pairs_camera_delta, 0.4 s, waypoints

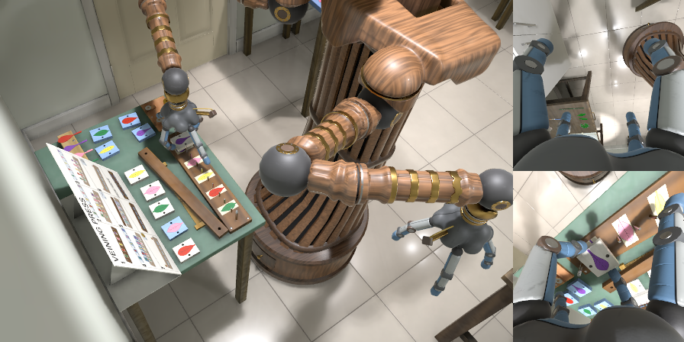R -260 -113 1643, -5 56 83, -73 54 -41, 65, tips 0 -42 179, 135 0 167, 0 43 179, -135 0 167. L 456 194 1154, -5 56 83, -95 -29 14, 195, tips 0 110 179, 110 0 179, 0 -110 179, -110 0 179. Camera 1383, 6 -56 -83

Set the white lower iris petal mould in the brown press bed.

R: position x=+0 y=+4 z=+6 rotation rx=+0.1 ry=+0.1 rz=-0.2 grip=-15 thumb thumb_x=+0 thumb_y=+3 thumb_z=-1 index index_x=+5 index_y=+0 index_z=-5 middle middle_x=+0 middle_y=-4 middle_z=+0 ring ring_x=-5 ring_y=+0 ring_z=-5 | L: position x=+0 y=+0 z=+0
